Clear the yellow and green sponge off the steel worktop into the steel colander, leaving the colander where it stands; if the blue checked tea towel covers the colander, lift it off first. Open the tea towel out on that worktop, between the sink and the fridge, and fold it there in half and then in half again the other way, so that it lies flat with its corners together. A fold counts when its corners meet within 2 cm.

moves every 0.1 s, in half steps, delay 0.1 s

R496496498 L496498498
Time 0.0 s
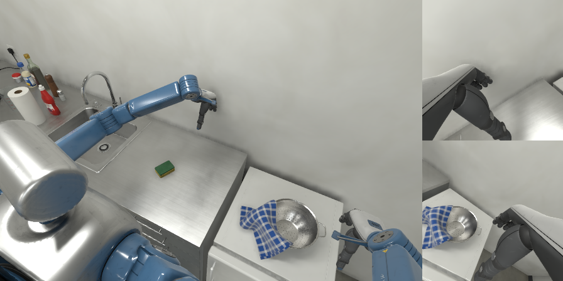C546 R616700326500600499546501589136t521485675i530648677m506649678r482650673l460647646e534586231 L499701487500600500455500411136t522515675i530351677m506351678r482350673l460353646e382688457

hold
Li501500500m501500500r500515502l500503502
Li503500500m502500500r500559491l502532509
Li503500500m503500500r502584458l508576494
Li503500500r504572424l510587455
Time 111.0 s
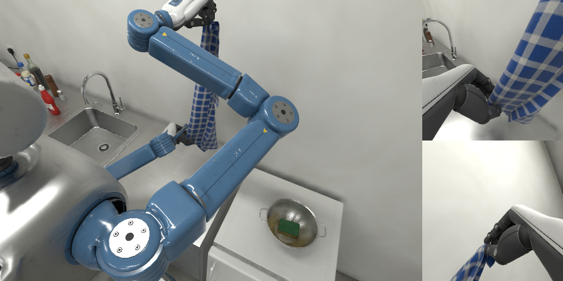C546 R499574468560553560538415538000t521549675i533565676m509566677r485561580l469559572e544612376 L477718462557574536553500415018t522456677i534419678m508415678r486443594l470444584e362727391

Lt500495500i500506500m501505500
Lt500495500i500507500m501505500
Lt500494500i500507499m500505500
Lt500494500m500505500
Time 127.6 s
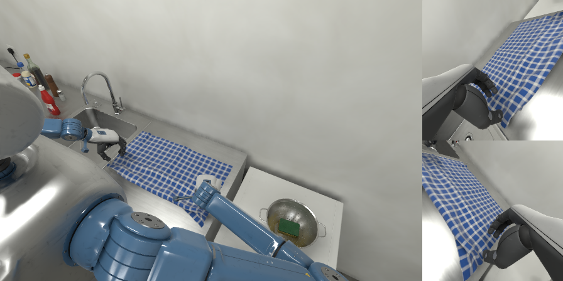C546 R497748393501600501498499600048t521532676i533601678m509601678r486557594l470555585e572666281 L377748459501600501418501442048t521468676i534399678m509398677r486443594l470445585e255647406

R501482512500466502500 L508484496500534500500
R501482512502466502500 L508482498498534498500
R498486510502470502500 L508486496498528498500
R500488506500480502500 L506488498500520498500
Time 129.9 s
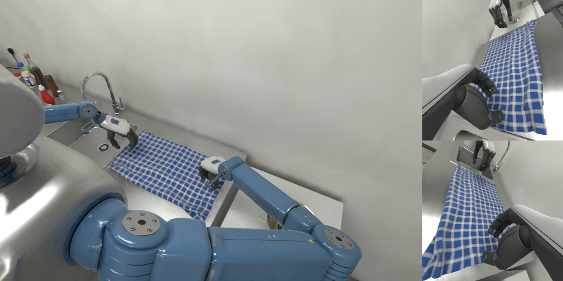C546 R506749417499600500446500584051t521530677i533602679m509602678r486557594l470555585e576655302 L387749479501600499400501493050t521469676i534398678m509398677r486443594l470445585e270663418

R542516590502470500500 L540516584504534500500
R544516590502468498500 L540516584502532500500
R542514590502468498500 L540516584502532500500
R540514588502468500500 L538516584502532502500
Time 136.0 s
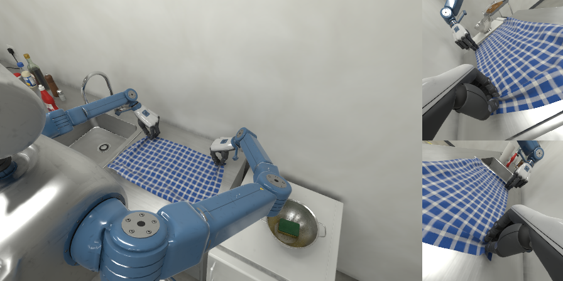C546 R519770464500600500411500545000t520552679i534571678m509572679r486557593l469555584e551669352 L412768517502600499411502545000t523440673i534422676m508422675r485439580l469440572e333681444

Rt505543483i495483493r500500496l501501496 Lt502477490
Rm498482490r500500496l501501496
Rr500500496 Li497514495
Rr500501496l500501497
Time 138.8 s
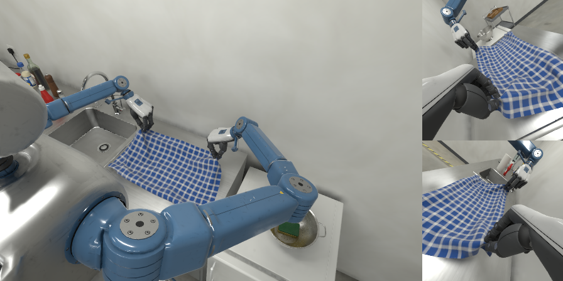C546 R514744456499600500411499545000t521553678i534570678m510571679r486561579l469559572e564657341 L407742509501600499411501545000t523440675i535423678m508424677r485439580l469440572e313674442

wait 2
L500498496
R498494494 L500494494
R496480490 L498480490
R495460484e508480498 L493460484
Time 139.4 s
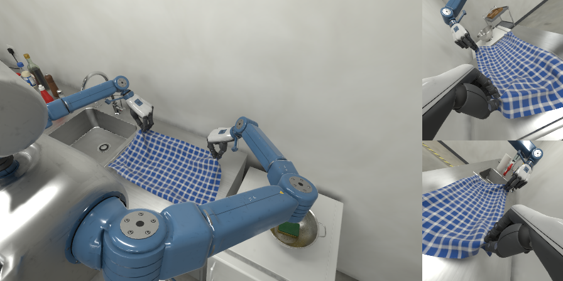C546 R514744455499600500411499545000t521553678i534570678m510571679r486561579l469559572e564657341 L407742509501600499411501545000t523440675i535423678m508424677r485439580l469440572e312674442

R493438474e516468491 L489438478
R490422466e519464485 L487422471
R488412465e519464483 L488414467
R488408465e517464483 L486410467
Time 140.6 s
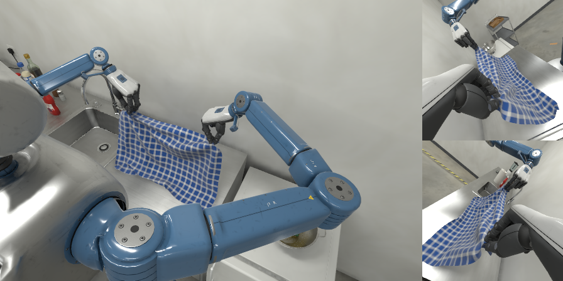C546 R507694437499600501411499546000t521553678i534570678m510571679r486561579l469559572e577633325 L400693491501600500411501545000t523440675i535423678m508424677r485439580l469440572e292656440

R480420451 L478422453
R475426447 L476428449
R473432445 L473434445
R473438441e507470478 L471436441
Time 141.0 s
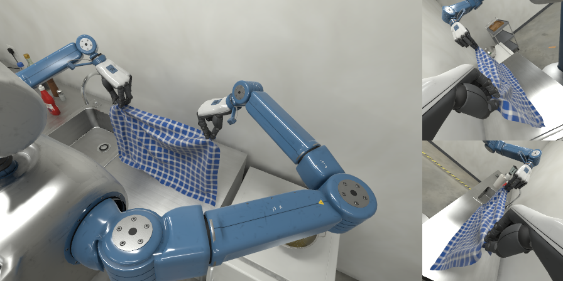C546 R502675426499600501411499546000t521553678i534570678m510571679r486561579l469559572e579625317 L394675480501600500411500545000t523440675i535423678m508424677r485439580l469440572e283648437

R471442437 L471440439e469468485
R469444435 L469444437
R469450433 L467450435
R469460431 L467460433
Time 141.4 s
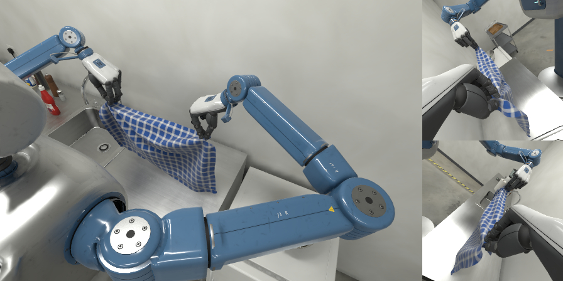C546 R495663413499600501411499546000t521553678i534570678m510571679r486561579l469559572e581619310 L388663467501600501411500545000t523440675i535423678m508424677r485439580l469440572e274640431

R469470433 L469470435
R471478435 L471478437
R471486435 L471486437
R471492435 L469492437
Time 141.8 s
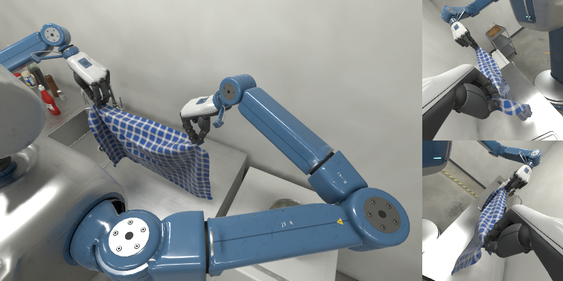C546 R489657400499600501411499546000t521553678i534570678m510571679r486561579l469559572e582617302 L381657454501600501411500545000t523440675i535423678m508424677r485439580l469440572e264632423

R471494435e503494470 L469494435
R473496437e501490472 L471494437
R477496447 L476494449
R486498463 L484496465
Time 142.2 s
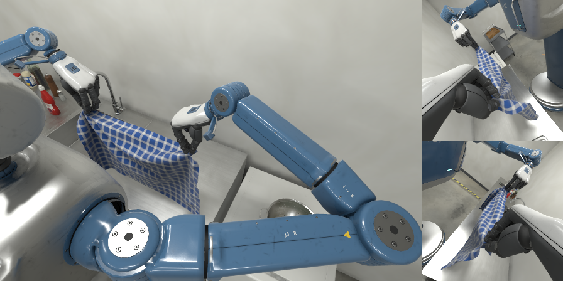C546 R483656388499600501411499546000t521553678i534570678m510571679r486561579l469559572e583616296 L376656442500600500411500545000t523440675i535423678m508424677r485439580l469440572e256623414

R495500482 L493498482
R500500496
hold
hold
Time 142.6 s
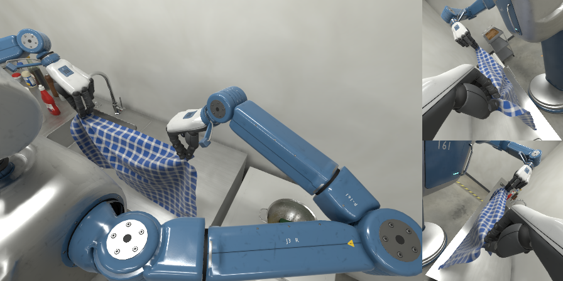C546 R481656383499600501411499546000t521553678i534570678m510571679r486561579l469559572e583615293 L374656438501600500411501545000t523440675i535423678m508424677r485439580l469440572e253618409

hold
hold
L498498492
hold
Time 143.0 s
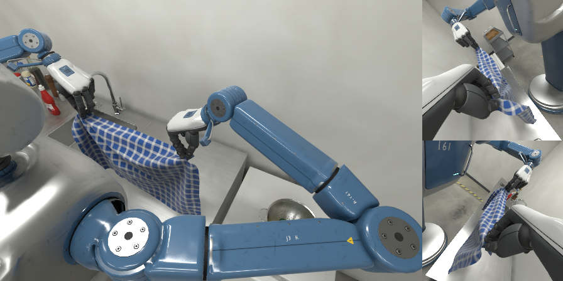C546 R481656384499600500411499546000t521553678i534570678m510571679r486561579l469559572e583615294 L374656438501600499411501545000t523440675i535423678m508424677r485439580l469440572e253617409

R502498496
L500498498
hold
hold
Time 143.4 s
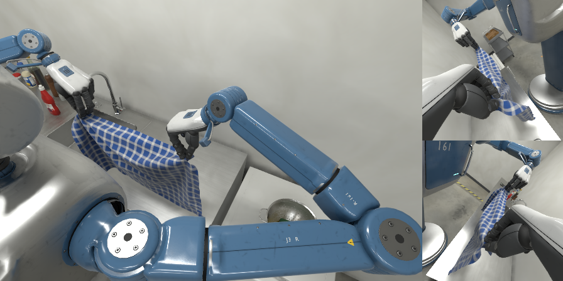C546 R481656383499600501411499546000t521553678i534570678m510571679r486561579l469559572e583615293 L374656438501600499411501545000t523440675i535423678m508424677r485439580l469440572e253617409

hold
hold
hold
hold
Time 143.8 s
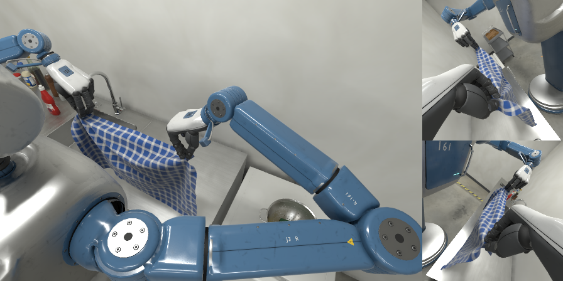C546 R481656383499600500411499546000t521553678i534570678m510571679r486561579l469559572e583615293 L374656438501600499411501545000t523440675i535423678m508424677r485439580l469440572e253617409

hold
hold
hold
hold
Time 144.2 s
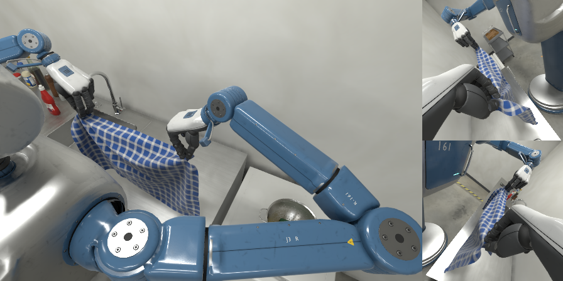C546 R481656383499600500411499546000t521553678i534570678m510571679r486561579l469559572e583615293 L374656438501600499411501545000t523440675i535423678m508424677r485439580l469440572e253617409

hold
hold
hold
hold
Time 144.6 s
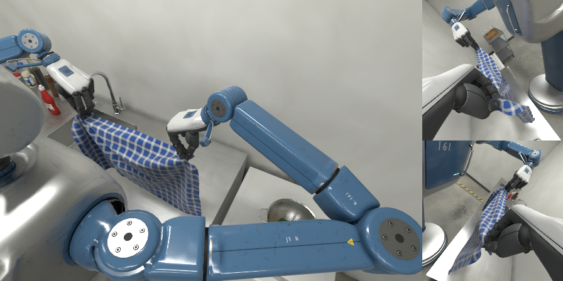C546 R481656383499600500411499546000t521553678i534570678m510571679r486561579l469559572e583615293 L374656438501600499411501545000t523440675i535423678m508424677r485439580l469440572e253617409

hold
hold
hold
hold
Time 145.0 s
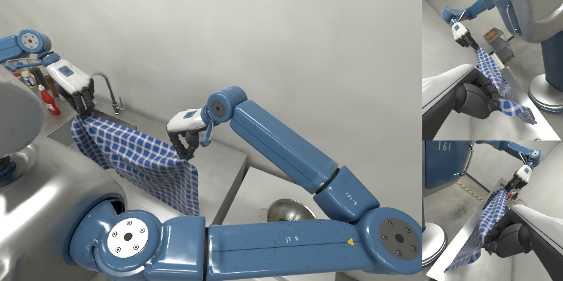C546 R481656383499600500411499546000t521553678i534570678m510571679r486561579l469559572e583615293 L374656438501600499411501545000t523440675i535423678m508424677r485439580l469440572e253617409

hold
hold
hold
hold
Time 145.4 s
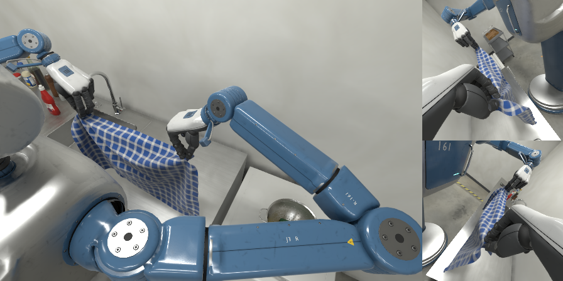C546 R481656383499600500411499546000t521553678i534570678m510571679r486561579l469559572e583615293 L374656438501600499411501545000t523440675i535423678m508424677r485439580l469440572e253617409

hold
hold
hold
hold
hold
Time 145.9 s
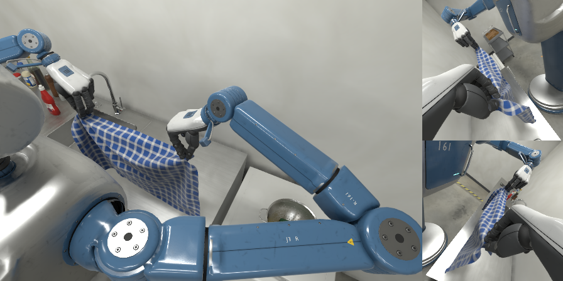C546 R481656383499600500411499546000t521553678i534570678m510571679r486561579l469559572e583615293 L374656438501600499411501545000t523440675i535423678m508424677r485439580l469440572e253617409

hold
hold
hold
R500502498 L500500496
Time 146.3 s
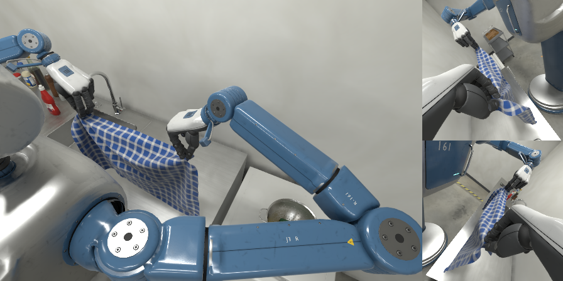C546 R481656383499600500411499546000t521553678i534570678m510571679r486561579l469559572e583615293 L374656438501600499411501545000t523440675i535423678m508424677r485439580l469440572e253617409

R502516500 L502514500
R504532506 L504532504
R511542516 L511542514
R515546527 L515546525
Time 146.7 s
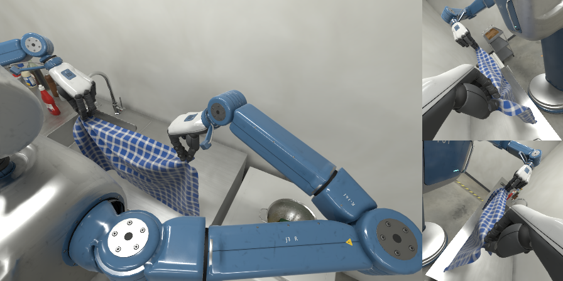C546 R482662385499600500411499546000t521553678i534570678m510571679r486561579l469559572e583618294 L374662439501600499411501545000t523440675i535423678m508424677r485439580l469440572e253619410

R524548543 L524548541
R531550557e498522532 L529550555
R535550564e498518536 L533550561e549572552
R535550564 L533550563e548562548
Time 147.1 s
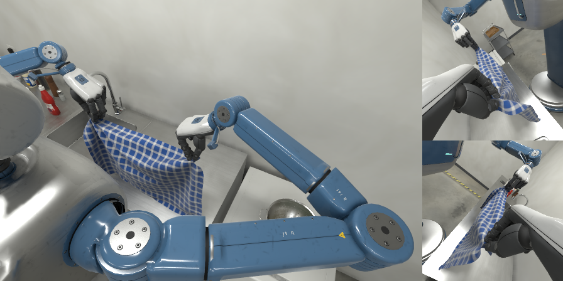C546 R487672395499600500411499545000t521553678i534570678m510571679r486561579l469559572e583622298 L379672449501600498411501545000t523440675i535423678m508424677r485439580l469440572e258629416

R533552561 L533550561
R533558559 L533556557
R533562561504500498500 L533560557
R535566562 L533566561506500498500
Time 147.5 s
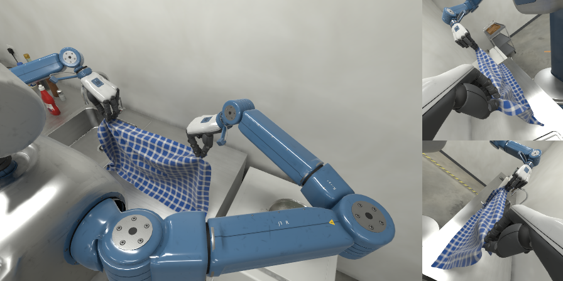C546 R494685409499600499411499545000t521553678i534570678m510571679r486561579l469559572e581627306 L386684463501600498411502545000t523440675i535423678m508424677r485439580l469440572e268641425

R535570562506500498500e490526541 L533570563
R535572562 L533570561
R535572562 L533570559506500500500
R533572561504502498500 L533570561
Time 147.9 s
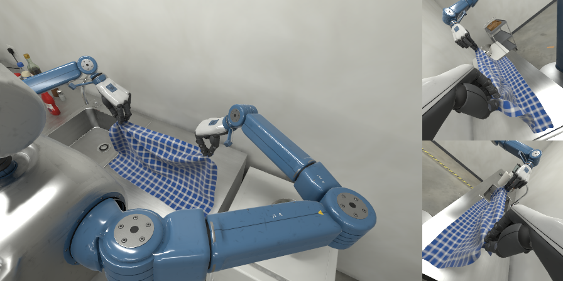C546 R502701423499600501411499545000t521553678i534570678m510571679r486561579l469559572e579633314 L393700477501600499411502545000t523440675i535423678m508424677r485439580l469440572e278653431

R533572561506500498500 L533570561506500498500
R535572560506500498500 L533570561506500498500e557538523
R535572562506500498500 L531570559
R533570563e474534553 L531570561506500500500
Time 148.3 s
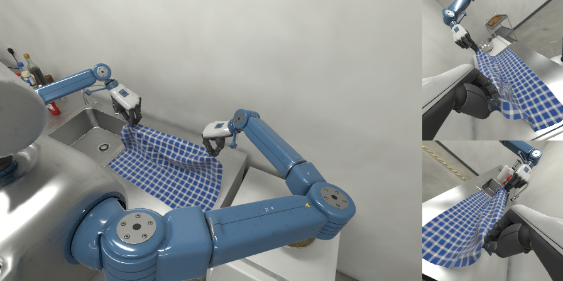C546 R510719439500600502411499545000t521553678i534570678m510571679r486561579l469559572e574644325 L401718492502600501411502546000t523440675i535423678m508424677r485439580l469440572e293664437

R533570563506502496500e473534553 L533570561506500498500
R533570565e469536556 L533570561
R533572563e463542560 L531570561506498500500
R533570561506500498500e461542558 L531570561508498500500
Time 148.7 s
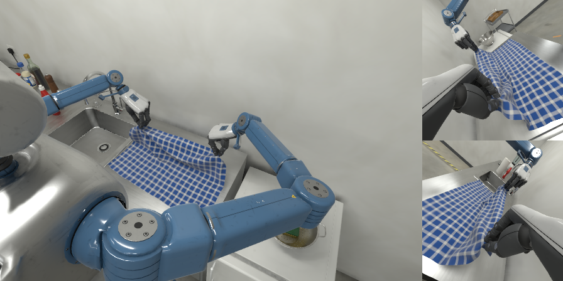C546 R516733451501600503411499545000t521553678i534570678m510571679r486561579l469559572e570649333 L407731504503600502411502546000t523440675i535423678m508424677r485439580l469440572e303669441

R531564557 L531566559
R526558549 L529560553506500498500
R522548539 L522550543
R517540529 L518540533506500500500
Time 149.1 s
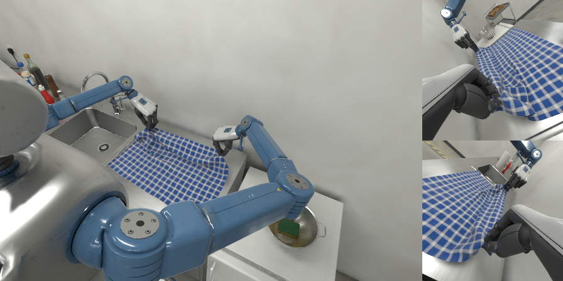C546 R522748463501600505411499545000t521553678i534570678m510571679r486561579l469559572e562657344 L413746517504600503411502545000t523440675i535423678m508424677r485439580l469440572e319675444

R513534525 L515532527
R511534523 L513532525
R513538523 L513534525
R513538523e458520542 L515534525
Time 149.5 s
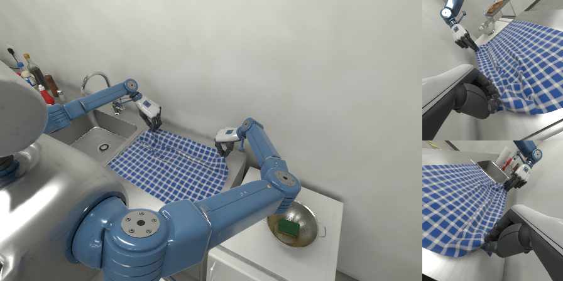C546 R525756469501600505411499545000t521553678i534570678m510571679r486561579l469559572e556663350 L417755523504600504411501545000t523440675i535423678m508424677r485439580l469440572e330677446

R513536523e456516544 L515534525
R513536523e452514546 L513534525
R511532520 L511528520
R507526514 L511522514
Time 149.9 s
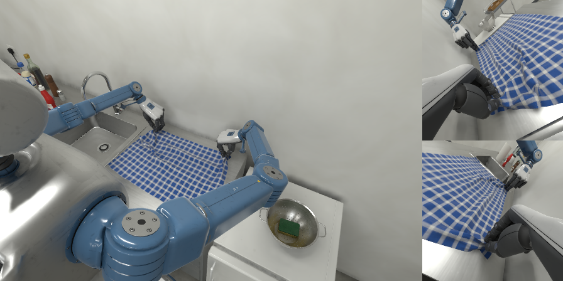C546 R528765475501600506411499545000t521553678i534570678m510571679r486561579l469559572e548666358 L420763530504600504411502545000t523440675i535423678m508424677r485439580l469440572e343676449

R504514506 L506510508
hold
hold
hold
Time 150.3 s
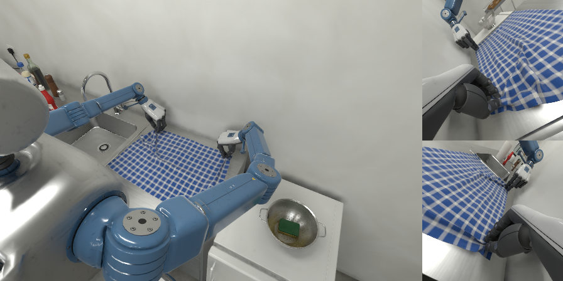C546 R529768477502600506411499545000t521553678i534570678m510571679r486561579l469559572e544668361 L421766532504600505411501545000t523440675i535423678m508424677r485439580l469440572e350675450

hold
hold
R500496500
R500496502 L500496498
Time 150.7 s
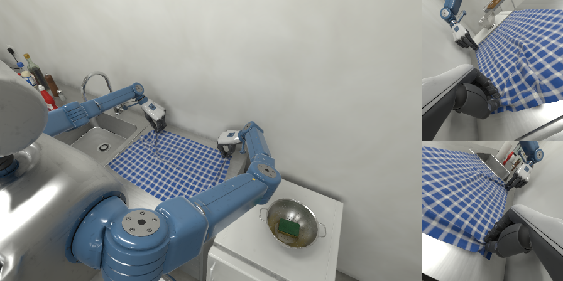C546 R529768477502600506411499545000t521553678i534570678m510571679r486561579l469559572e544668361 L421766532504600505411501545000t523440675i535423678m508424677r485439580l469440572e350675450

hold
hold
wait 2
L500496494
R500500496 L500498494
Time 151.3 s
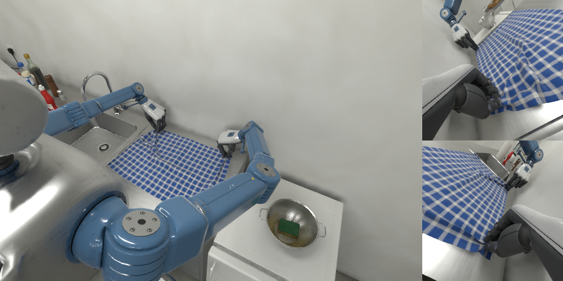C546 R529768477502600506411499545000t521553678i534570678m510571679r486561579l469559572e543668362 L421766532504600506411501545000t523440675i535423678m508424677r485439580l469440572e350675450

R500504498 L500504496
R500510498 L502510496498500500500
R500512498498500500500 L502512496
R502512498t504539484i495484494m497484491 L500508496498500502500t502475489i496514494m499512494
